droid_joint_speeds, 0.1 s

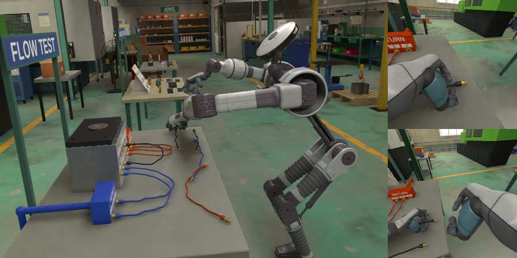R joints 144 107 -96 126 -98 57 -117, 579 -504 213, 27 48 -83, 87 -49 0, 10, tips 24 37 133, 26 80 135, 8 54 92. L joints 122 4 -103 96 -141 55 -56, 692 -369 14, -3 -55 -83, -100 4 1, 10, tips 24 -37 133, 26 -79 135, 9 -54 93. Torso joints 314. Base. Camera 756 1872 667, -7 -96 -28, -99 9 -5

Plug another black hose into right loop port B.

[0.00, 0.00, 0.00, 0.00, 0.00, 0.00, 0.00, 0.92, 0.000, 0.000, 0.000, 0.000, 0.000, 0.000, 0.000, 0.000, 0.000, -0.04, -0.01, -0.02, -0.06, -0.03, -0.04, -0.01, 0.91, 0.000, 0.000, 0.000, 0.000, 0.000, 0.000, 0.000, 0.000, 0.000, 0.000, 0.000, 0.000, 0.00]
